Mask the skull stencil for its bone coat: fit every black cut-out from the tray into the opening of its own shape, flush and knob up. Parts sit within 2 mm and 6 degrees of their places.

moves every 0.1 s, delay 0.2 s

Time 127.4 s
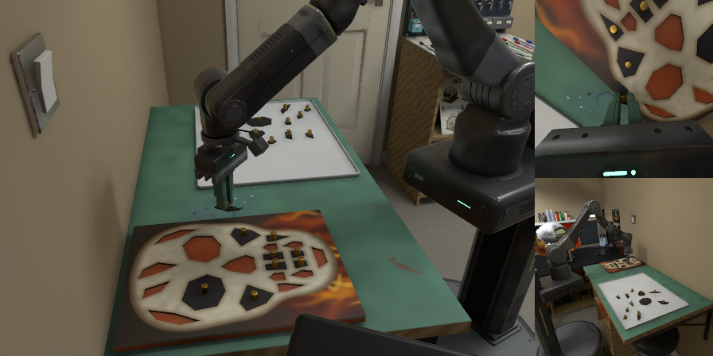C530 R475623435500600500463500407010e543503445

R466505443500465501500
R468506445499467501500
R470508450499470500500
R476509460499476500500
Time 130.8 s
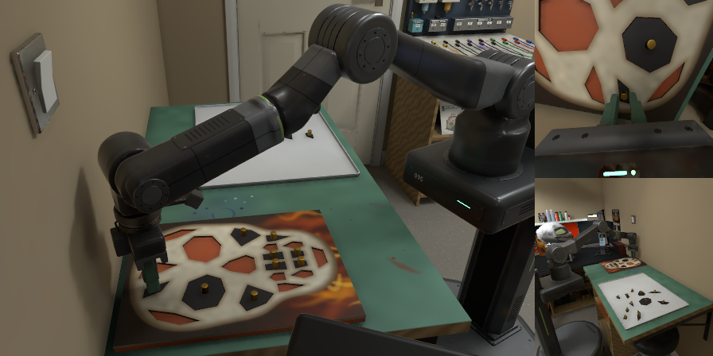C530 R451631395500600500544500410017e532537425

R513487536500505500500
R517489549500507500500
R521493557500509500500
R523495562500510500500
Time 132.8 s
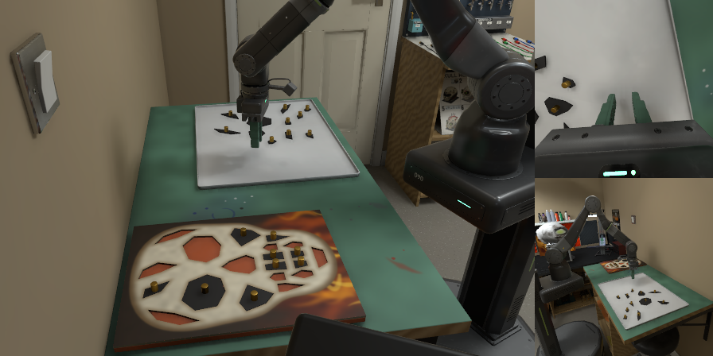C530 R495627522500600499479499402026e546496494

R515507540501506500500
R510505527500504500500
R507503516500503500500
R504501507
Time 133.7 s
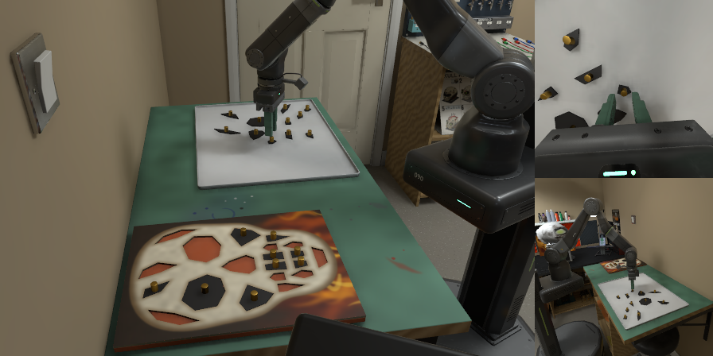C530 R502631543500600500469500405026e546499507

R500499498
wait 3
R501505500
R501510500
R501511500
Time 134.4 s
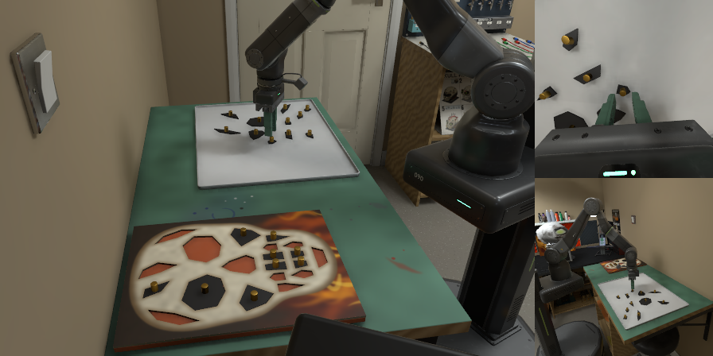C530 R501631542500600500469500405026e546500507

R501510500500500500474
R501507500
hold
R501500500
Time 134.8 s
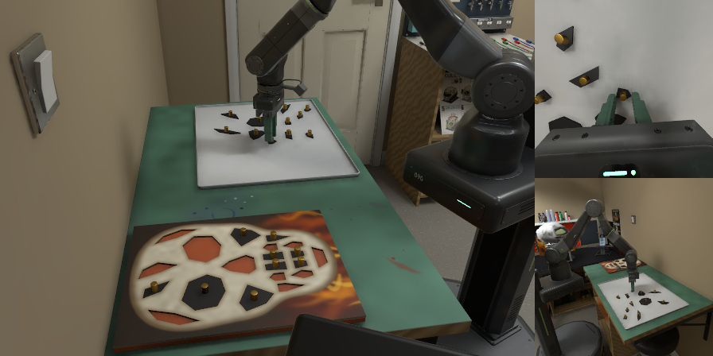C530 R501636542500600499469500405026e544503508

hold
hold
hold
hold
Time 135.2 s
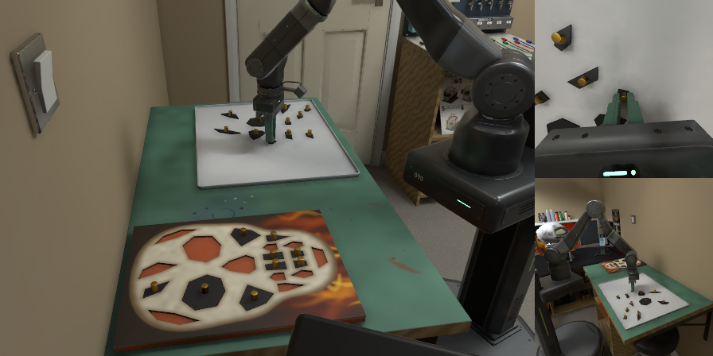C530 R501636543500600499469500405010e544503508

hold
R501493499
R501486498
R501481494500501500500
R501480487500502500500
R501481475500504500500
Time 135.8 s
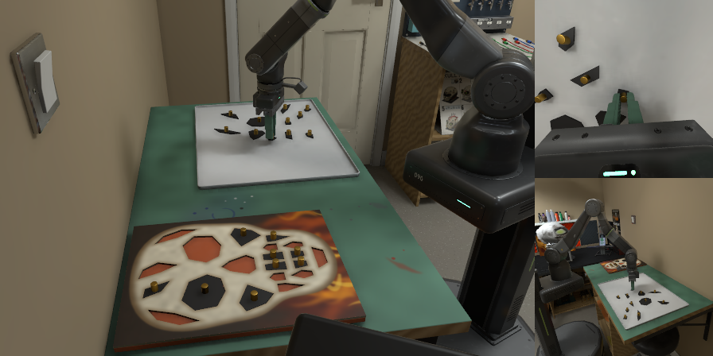C530 R501632542500600499469500405010e546500506

R500483463500507500500
R500486451500510500500
R500490441500511500500
R500495435500512500500
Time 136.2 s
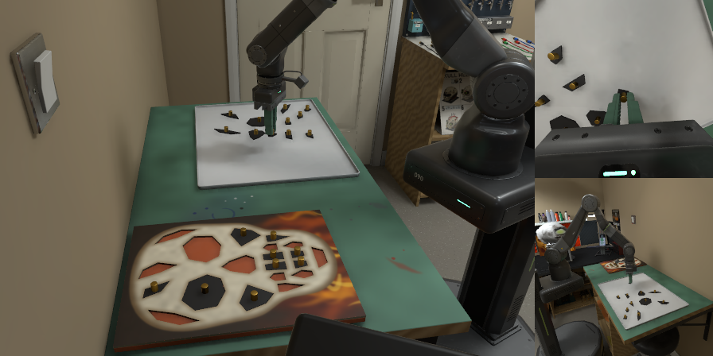C530 R501624526500600500459500409010e550493496

R499498434500512500500
R499500434499512500500
R500500434499513501500
R500499434499513501500
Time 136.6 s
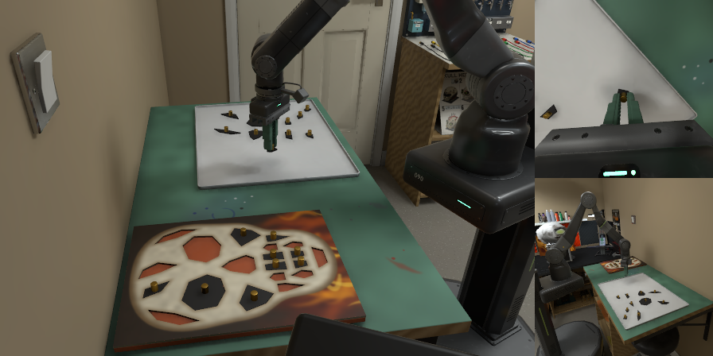C530 R501623498500600500443501418010e551489479

R500499433499512500500
R500500433499512500500
R500500433500513500500
R500502433500513500500
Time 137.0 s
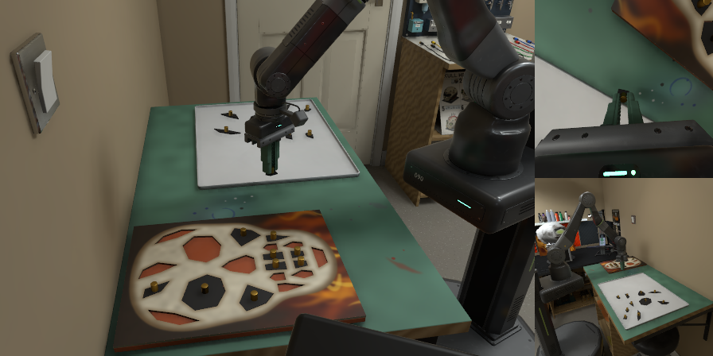C530 R501623469500600500429500430010e554489463

R499504434499512500500
R499507438499511500500
R499508443499511500500
R500509453499509500500
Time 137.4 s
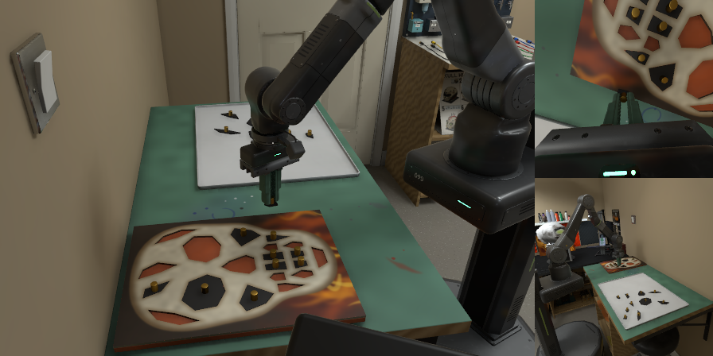C530 R501625440500600501417501444010e555492447

R500508465499507501500
R500505479
R500503490499502500500
R500501497
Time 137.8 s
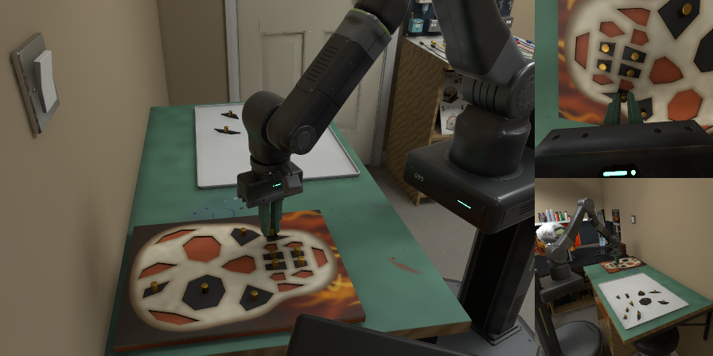C530 R501629424500600500411500453010e555496438

R501500500500500500500
hold
hold
hold
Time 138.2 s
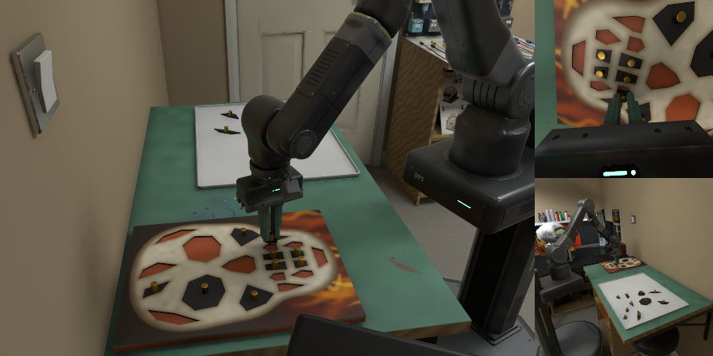C530 R501629423500600500411500454010e555496437

hold
hold
R500500501
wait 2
R501499501
hold
R501501500
R501506500
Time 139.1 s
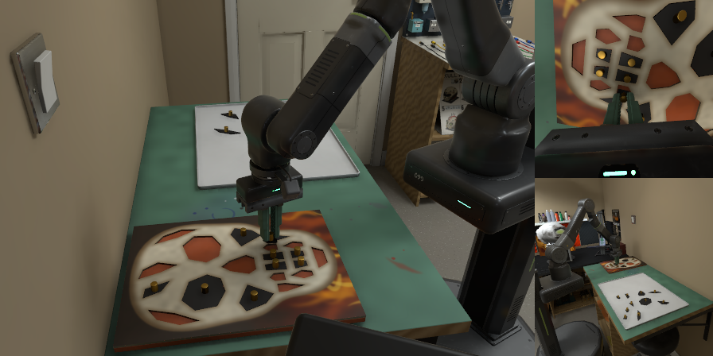C530 R501629424500600500411500454010e555496437

R501509500
R501509500
R501507500
R501505500
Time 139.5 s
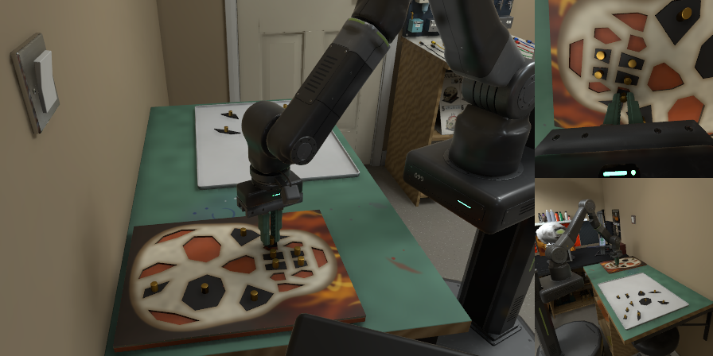C530 R501633423500600500411500454010e553498436

R501503501
hold
hold
R500500500500500500510
R500500500500500500507
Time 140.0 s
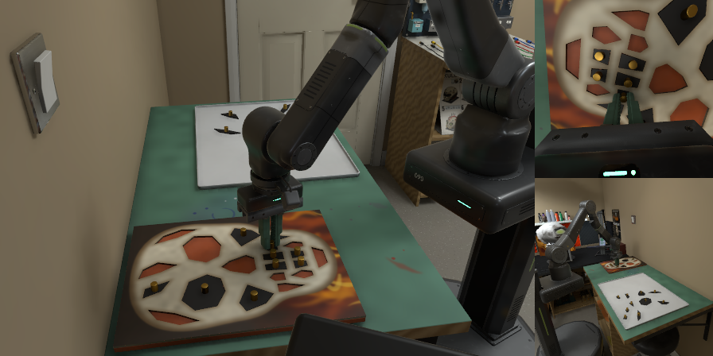C530 R501634423500600500411500454010e552499436

hold
hold
R501500501
hold
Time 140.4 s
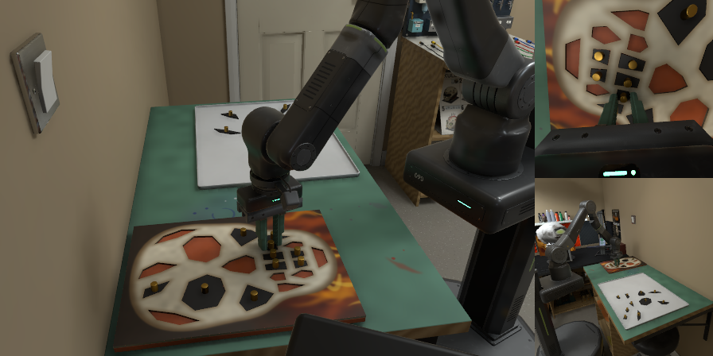C530 R501635423500600500411500454019e552499435

hold
hold
R501494500
R501489501
R501486505500501500500
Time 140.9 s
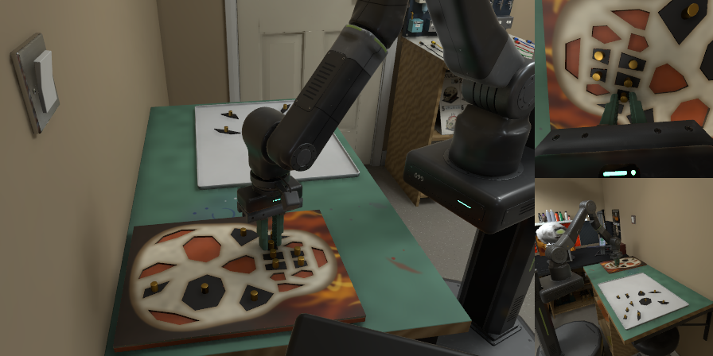C530 R501634423500600500411500454017e552499436

R502486512500502500509
R503486523500503500500
R505487535500504500500
R506490547500505500500
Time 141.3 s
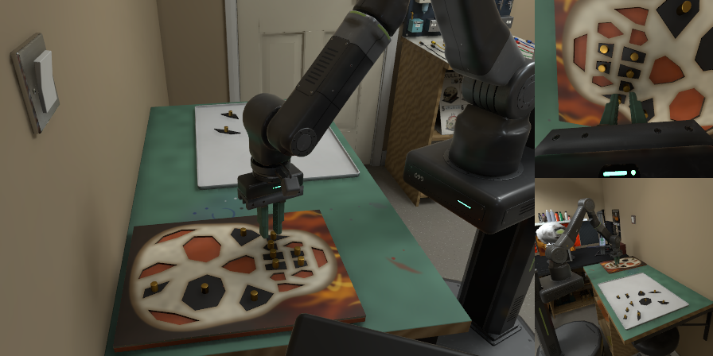C530 R501628429500600500410500457017e555494440

R507493556500506500500
R507496561500507500500
R508498562501507500500
R508499563501507500500
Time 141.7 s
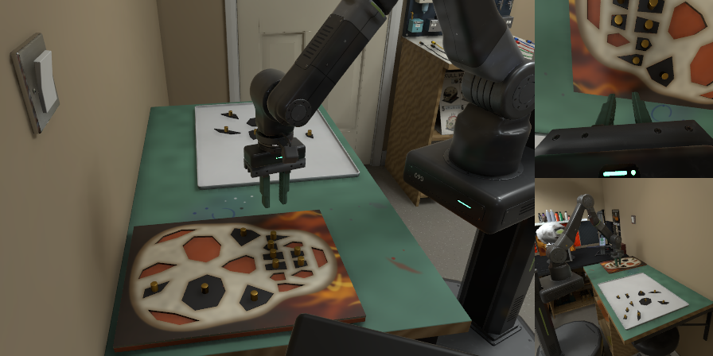C530 R504625452500600499406500465026e555489454

R508500563501508500500
R508500563501508500500
R508499562501507500500
R508499562500507500500
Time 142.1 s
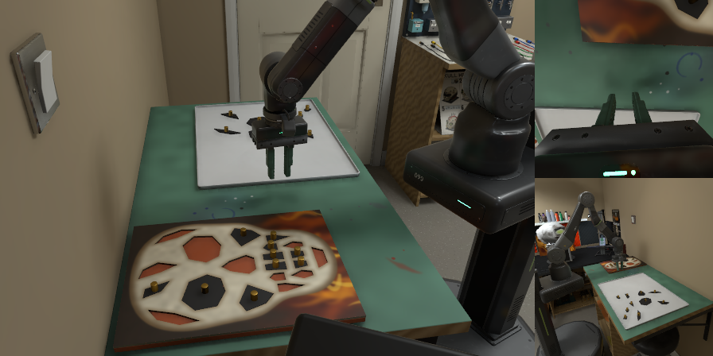C530 R507625480500600500403500476026e554487469

R508499563500508500500
R508500563501508500500
R508501562501507500500
R508502562501507500500
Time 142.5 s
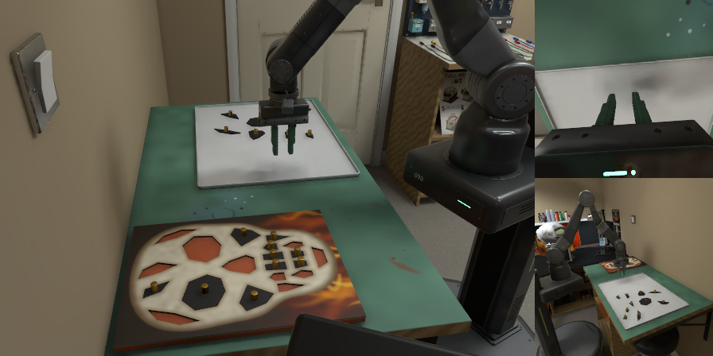C530 R510625507500600499401500487026e554488485

R508504562501507500500
R507506561501507500500
R507508558501507500500
R507509550501506500500
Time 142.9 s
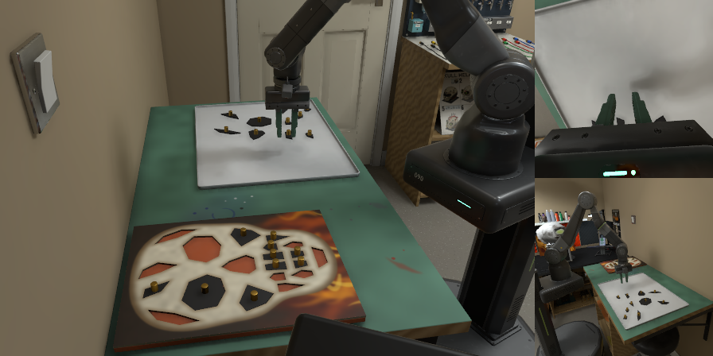C530 R512627534500600499400500498026e553492502

R505508540501505500500
R503505527501503500500
R502503515501502500500
R501501506
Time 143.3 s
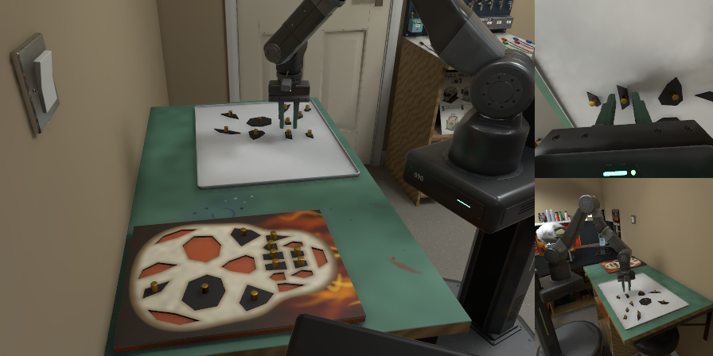C530 R514630552500600500400500505026e552497513

R501500501
R501499500
hold
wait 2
R500499498
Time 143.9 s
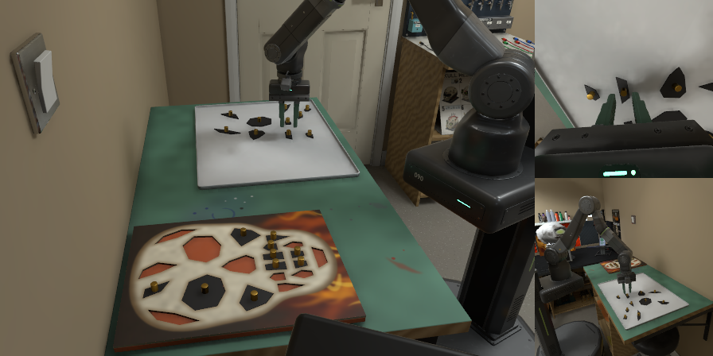C530 R515631554500600500400500506026e552497514

hold
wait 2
R501505499
R501510500
R501512500
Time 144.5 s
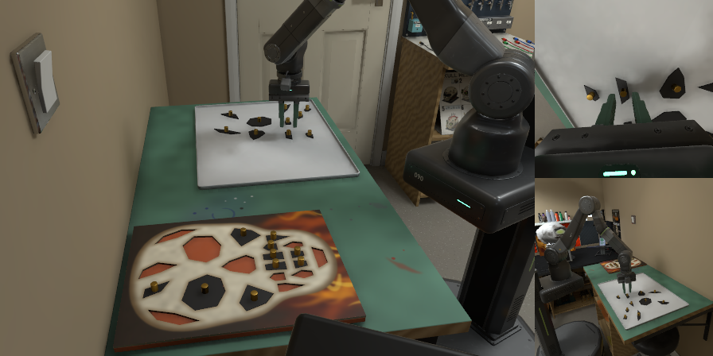C530 R514631554500600500400500506026e552498514

R501510500500500500474
R501506499
R500503499
hold
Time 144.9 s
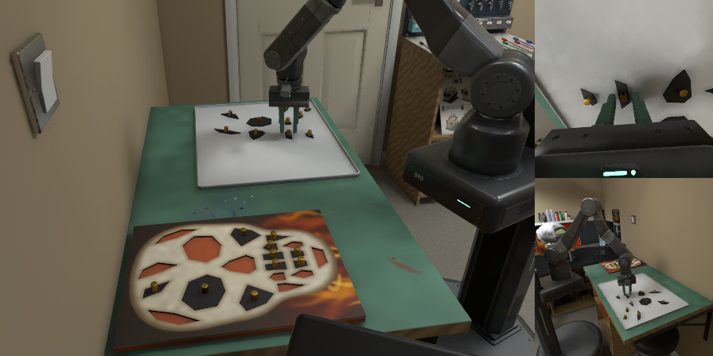C530 R514636554500600500400500506026e550500516

R501500500
hold
hold
hold
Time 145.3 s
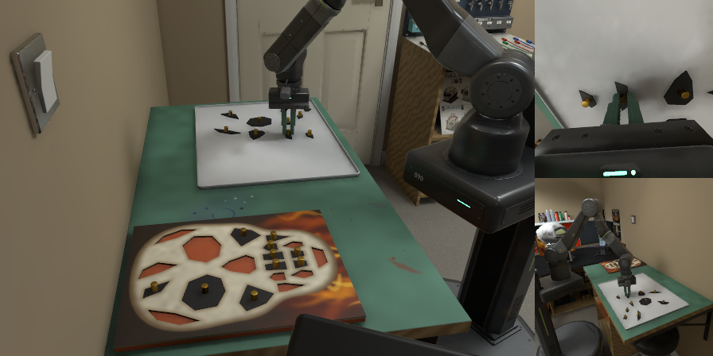C530 R514636554500600500400500506011e549501516

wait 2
R500493499
R500486499500499501500
R501482495500497501500
R502480489500493500500
R502480478500486499500
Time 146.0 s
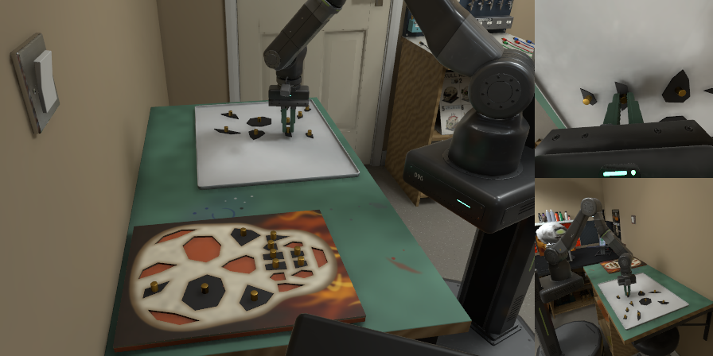C530 R514633554499600500400499505011e552497514

R502482468500479500500
R503487458500472500500
R504491450500467500500
R504495445500464500500
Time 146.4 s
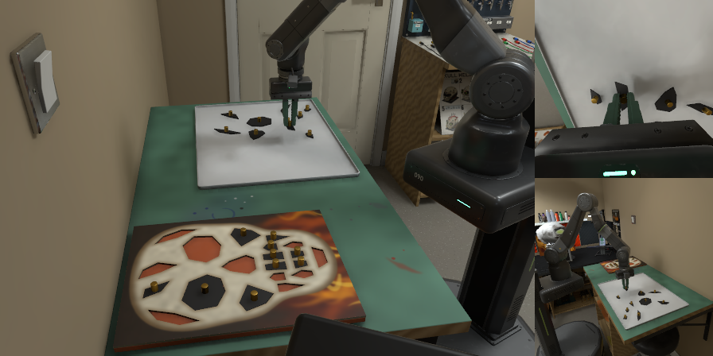C530 R515625543500600500402500480011e556490504

R504498443499462500500
R504499443499462500500
R504499444499462500500
R504499444500462500500
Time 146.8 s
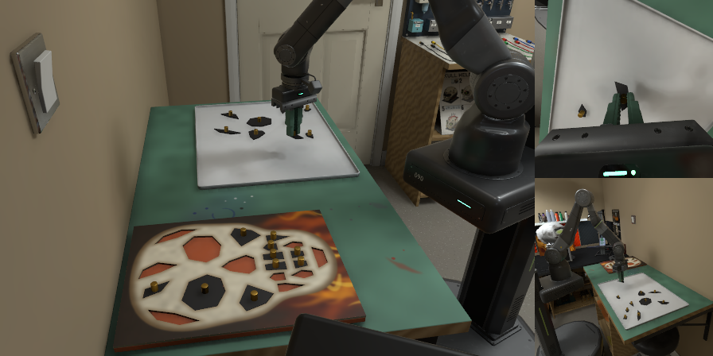C530 R517623519500600500428500431011e558485490

R504500443500463500500
R505500443499463500500
R504499443499462500500
R504499443499462500500
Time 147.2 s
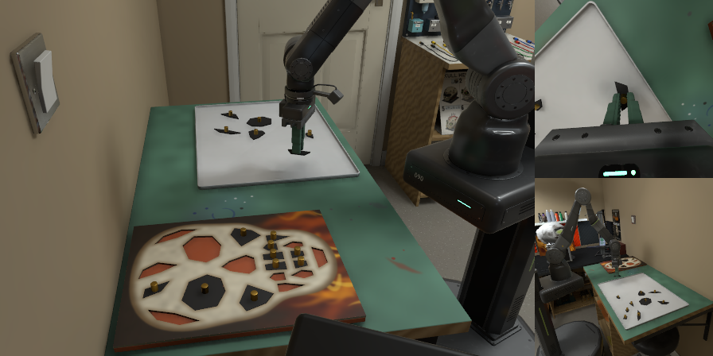C530 R518623494500600501477500403011e560483475

R504499443500462500500
R504500444500462500500
R504500444499463500500
R504500444499463500500
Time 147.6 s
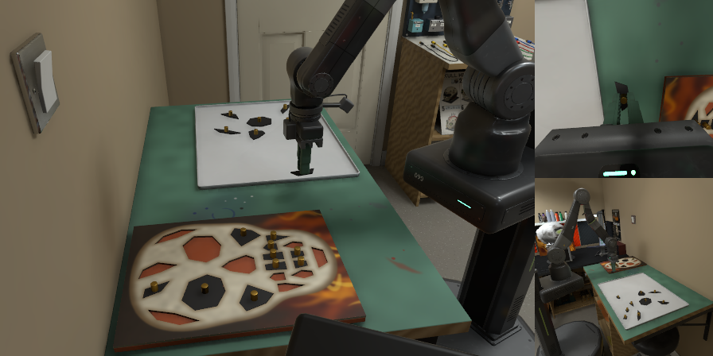C530 R520623469500600501534501406011e563482461

R504500443499462500500
R503502443499462499500
R503504444500463499500
R503507447500465500500
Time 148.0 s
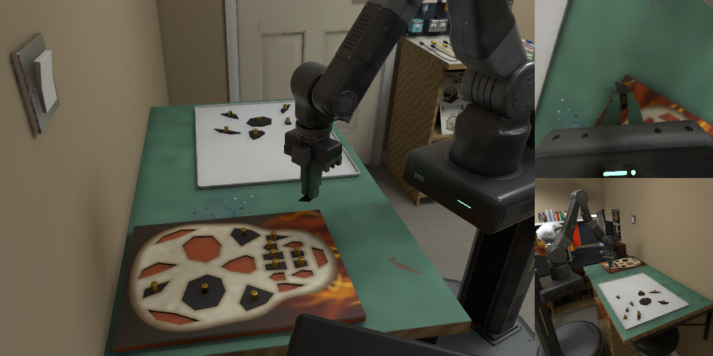C530 R522624445500600500580500440011e566484447

R504509451499467500500
R503508460499473500500
R502507471499480500500
R501505483499488500500
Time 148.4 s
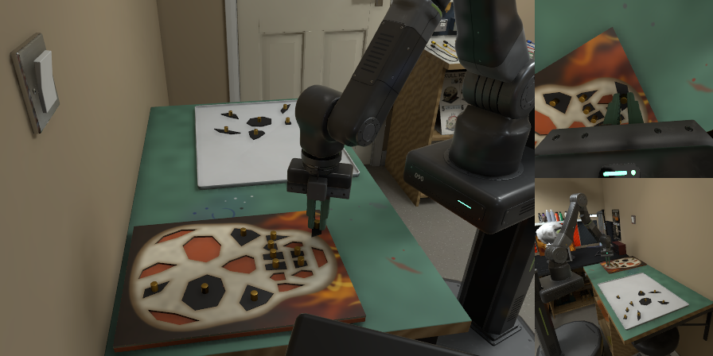C530 R524627422500600501599500488011e567488434

R500503492499494500500
R500501497
hold
hold
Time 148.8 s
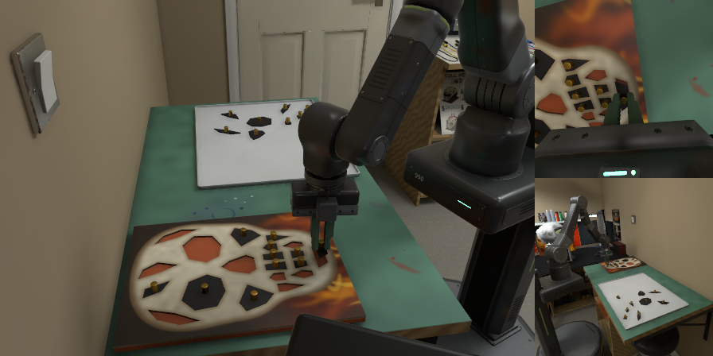C530 R524629415501600500600499504011e567490431

hold
hold
hold
R501499502
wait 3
